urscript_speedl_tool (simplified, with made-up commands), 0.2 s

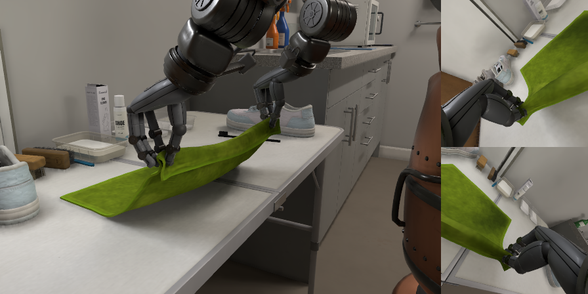R 91 157 730, -2 100 -1, -67 -1 74, 0, tips 13 26 104, 18 38 104, 5 37 105, -11 38 102. L -82 156 496, -2 100 0, 92 2 -40, 0, tips 13 -26 104, 18 -38 104, 3 -38 105, -10 -38 103. Camera 275, 0 28 96, 100 0 0

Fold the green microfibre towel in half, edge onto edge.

right: speedl(in_tool([-0.003, -0.036, -0.132, 0.03, 0.00, 0.40]), a=5)
right: rq_move(255)
right: set_thumb([0.000, 0.000, 0.000])
right: set_index([0.000, 0.000, 0.000])
right: set_middle([0.000, 0.000, 0.000])
right: set_ring([0.000, 0.000, 0.000])
left: speedl(in_tool([-0.007, 0.034, -0.132, 0.00, 0.00, 0.00]), a=5)
left: rq_move(255)
left: set_thumb([0.000, 0.000, 0.000])
left: set_index([0.000, 0.000, 0.000])
left: set_middle([0.000, 0.000, 0.000])
left: set_ring([0.000, 0.000, 0.000])
